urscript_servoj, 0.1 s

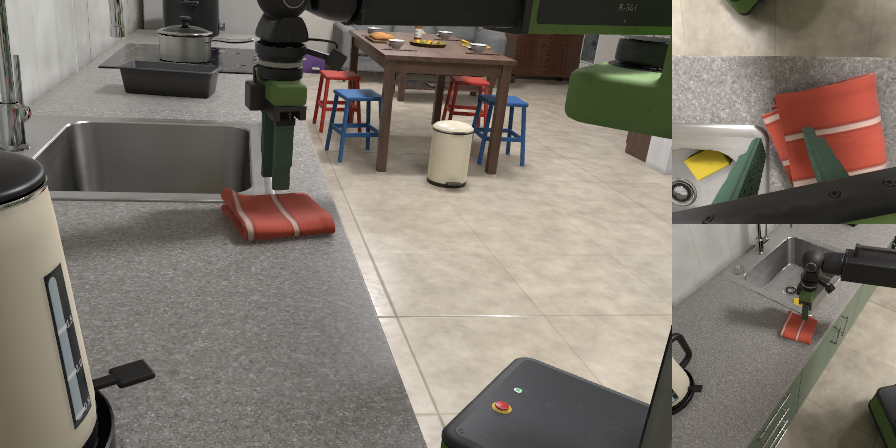R joints -67 267 -2 -90 8, 369 718 964, 3 -2 -100, -86 51 -4, 45. Torso joints 719. Camera -272 1434 1261, 55 -75 -36, -79 -61 6
servoj([-1.1644, 0.267, -0.0385, -1.5776, 0.1343])
rq_move(150)
set_torso([0.719])

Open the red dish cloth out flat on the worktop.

set_torso([0.698])
